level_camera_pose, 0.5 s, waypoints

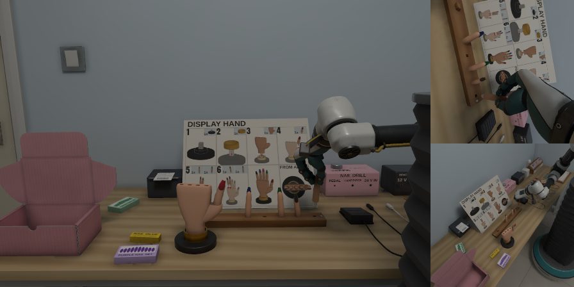R 264 259 834, 36 90 25, -57 0 82, 7, tips 16 33 124, 23 53 125, 6 58 126, -9 40 64, -22 39 57. Base. Camera 387, 0 18 98, 100 2 0
R566565458536590525443500582007t500500500i500500500m500500500r500500500l500500500 B500500500

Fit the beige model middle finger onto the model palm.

R537536449537590522449500586004t500502500m500498499
